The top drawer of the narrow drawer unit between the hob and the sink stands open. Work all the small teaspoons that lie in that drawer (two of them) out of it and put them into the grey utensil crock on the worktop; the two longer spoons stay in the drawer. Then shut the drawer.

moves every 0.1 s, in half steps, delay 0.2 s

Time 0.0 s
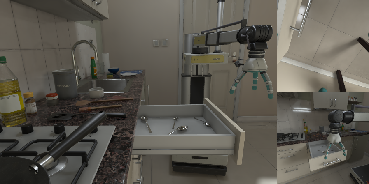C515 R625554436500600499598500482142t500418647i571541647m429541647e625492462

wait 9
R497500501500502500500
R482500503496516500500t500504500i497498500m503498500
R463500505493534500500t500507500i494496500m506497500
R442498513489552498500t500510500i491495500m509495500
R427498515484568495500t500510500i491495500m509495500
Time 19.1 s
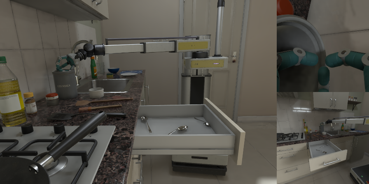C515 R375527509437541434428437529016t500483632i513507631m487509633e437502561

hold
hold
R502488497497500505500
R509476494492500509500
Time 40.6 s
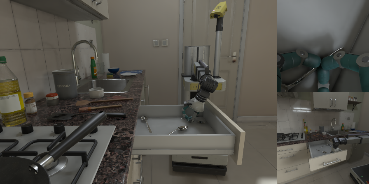C515 R567607484463590524511479597003t500488631i506503630m492506631e596551494

R500454500e501458498
R500446500t500501500i499500500m502498499e503456495
R500442500e506456494
R500442500t500502499i498500500m504498498e503456495
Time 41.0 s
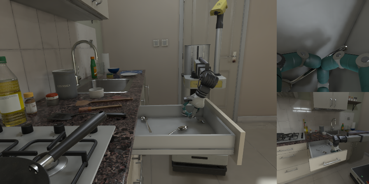C515 R567599484462589524511478597002t500489631i505502630m491505632e596542494

R499446502e501456498
R500448500e498456499
R500446500t500503499i497499500e499456497
R500446500m505498497e499456497
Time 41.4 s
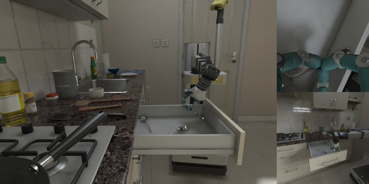C515 R567588484461589525511478597002t500489632i505502630m491505632e596532494

R500448500e498456499
R500446500e499456497
R500448500t500504498i497499499m506497496e499456497
R500446500e501456498
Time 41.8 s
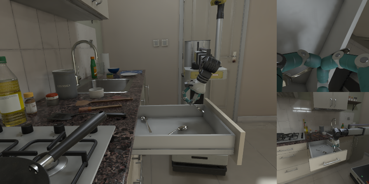C515 R567578484461589525511478597001t500489633i505502631m491505633e596522494

R500446500e499456497
R500448500e498456499
R500448500e498456499
R500452500e498456499
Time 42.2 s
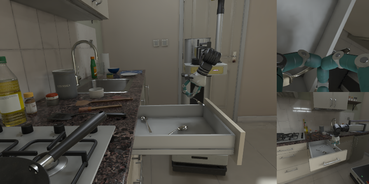C515 R567568484461589525511478597001t500489633i505502631m491505633e596512494

R500460500e494456501
R499472502499500497500e494470501
R500488500e497486501
R500498500
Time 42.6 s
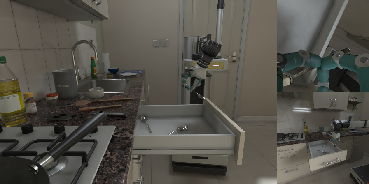C515 R567559484463590524511478597001t500489633i505502631m491505633e596504494

hold
hold
hold
R473494497498500506500
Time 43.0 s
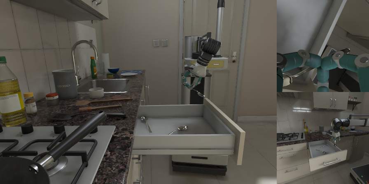C515 R567558484463590524511478597001t500489633i505502631m492505633e596503494

R444488495498500515500i496498498m506496495
R410480492494500525500
R389474491494500532500
R378466494496500533500
